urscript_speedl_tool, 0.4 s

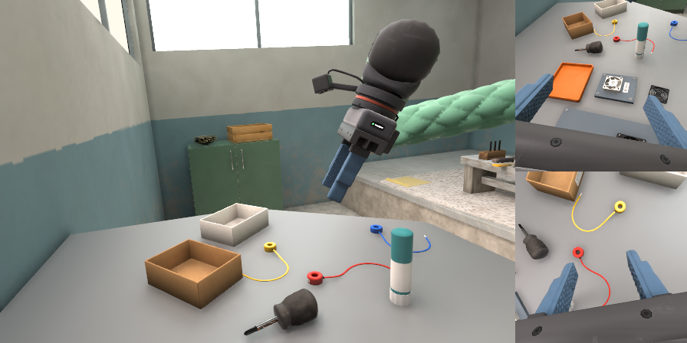R 108 130 459, -46 89 6, 10 -1 99, 60. L 197 127 112, -50 41 76, 86 33 39, 110. Camera 260, -2 21 98, 100 7 0

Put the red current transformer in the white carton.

speedl(in_tool([0.016, -0.096, 0.032, -0.07, -0.10, 0.13]), a=5) # right
rq_move(115) # right
speedl(in_tool([-0.001, -0.001, -0.001, 0.00, 0.00, 0.00]), a=5) # left
rq_move(0) # left
